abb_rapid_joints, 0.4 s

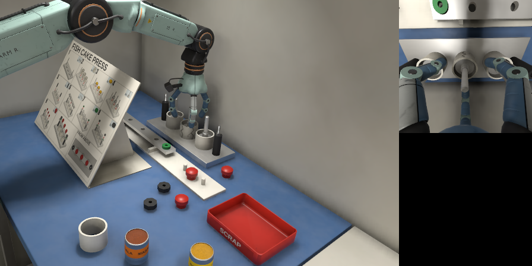R joints 0 58 45 0 71 -59, 671 6 88, -1 1 -100, 51 86 0, 82, tips 0 -49 147, 42 25 147, -42 25 147. Torso joints 295. Base. Camera -19 -799 595, 60 65 -47, 76 -64 9
MoveAbsJ [-0.4,58.1,44.7,0.3,71.3,-58.7], vmax, fine, tool0;
g_MoveTo 81.5;
Set_thumb [0.0,-48.5,146.6];
Set_index [42.3,24.6,146.8];
Set_middle [-42.2,24.5,146.8];
Set_torso [294.6];
Set_base [0.0,0.0,0.0];

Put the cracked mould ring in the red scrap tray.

MoveAbsJ [-0.4,58.2,45.1,0.0,70.5,-59.6], vmax, fine, tool0;
g_MoveTo 81.4;
Set_thumb [0.0,-48.4,146.6];
Set_index [42.1,24.4,146.8];
Set_middle [-42.2,24.5,146.7];
